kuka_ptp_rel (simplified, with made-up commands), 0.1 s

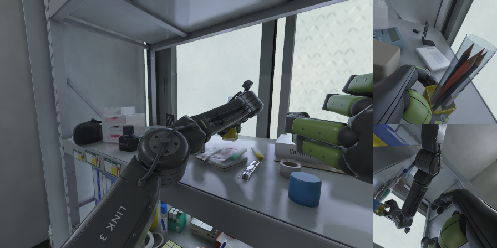R joints 157 44 -102 128 -132 20 -173, 345 35 1465, 92 39 9, -39 92 0, 54, tips 15 12 125, 24 81 126, 6 82 125, -10 40 66, -21 39 60. L joints 124 13 -120 34 71 -78 131, 731 329 1378, 80 7 -59, 11 -99 2, 49, tips 15 -13 124, 24 -76 125, 6 -77 125, -10 -43 56, -22 -42 51. Torso joints 464. Camera 97 57 1494, 78 61 -14, 62 -79 0

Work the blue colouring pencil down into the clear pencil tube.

R: GRIP(54.0)
L: GRIP(34.3)
